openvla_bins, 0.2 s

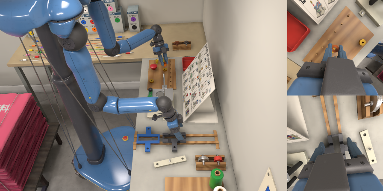R 189 187 1367, 42 66 62, -5 70 -71, 74. L 140 -220 1771, 28 89 35, -89 38 -27, 22. Base. Camera 1175, -9 -71 -69

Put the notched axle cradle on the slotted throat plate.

128 128 128 128 128 128 201 124 135 91 128 128 128 34 128 128 128
